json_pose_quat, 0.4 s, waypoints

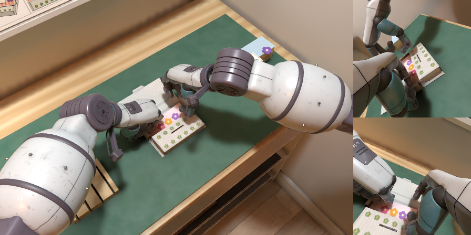R 709 -106 862, 5 19 -98, 100 -5 4, 20, tips 24 30 133, 25 86 136, 8 54 93. L 716 6 823, 15 -5 -99, -2 100 -5, 0, tips 24 -43 133, 27 -68 135, 9 -55 79. Base. Camera 301 190 1579, 44 -31 -84, -61 -79 -2
{"right": {"position": [0.709, -0.106, 0.862], "rotation": [0.050, -0.721, -0.686, -0.084], "gripper": 0.020, "thumb": [0.024, 0.030, 0.133], "index": [0.025, 0.086, 0.136], "middle": [0.008, 0.054, 0.093]}, "left": {"position": [0.716, 0.006, 0.823], "rotation": [0.074, -0.013, 0.997, -0.024], "gripper": 0.000, "thumb": [0.024, -0.043, 0.133], "index": [0.027, -0.068, 0.135], "middle": [0.009, -0.055, 0.079]}, "base": [0.000, 0.000, 0.000]}

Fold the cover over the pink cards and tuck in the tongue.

{"right": {"position": [0.790, -0.101, 0.863], "rotation": [0.122, -0.689, -0.714, 0.007], "gripper": 0.023, "thumb": [0.024, 0.028, 0.133], "index": [0.025, 0.088, 0.136]}, "left": {"position": [0.716, 0.007, 0.817], "rotation": [0.073, -0.012, 0.997, -0.022], "thumb": [0.027, -0.057, 0.126], "index": [0.029, -0.058, 0.131], "middle": [0.009, -0.056, 0.078]}}
